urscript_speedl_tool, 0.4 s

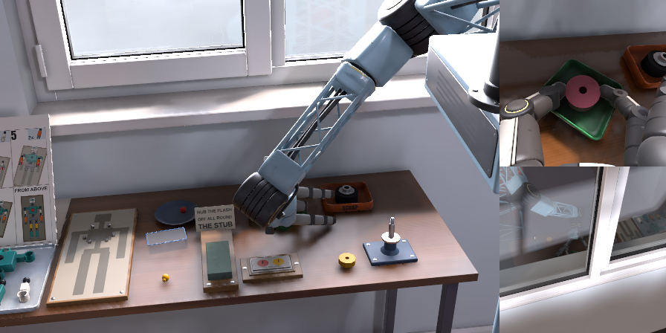R 34 794 1232, 14 58 80, 99 -4 -14, 50, tips 0 -38 176, 30 121 160, 0 36 178, -30 124 157. Camera 824, -2 48 87, 100 4 0

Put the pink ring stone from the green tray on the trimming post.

speedl(in_tool([0.020, 0.001, -0.014, 0.00, 0.00, 0.00]), a=5)
rq_move(198)
set_thumb([0.000, 0.006, -0.002])
set_index([0.000, -0.016, 0.013])
set_middle([0.000, -0.007, 0.000])
set_ring([0.000, -0.026, 0.020])
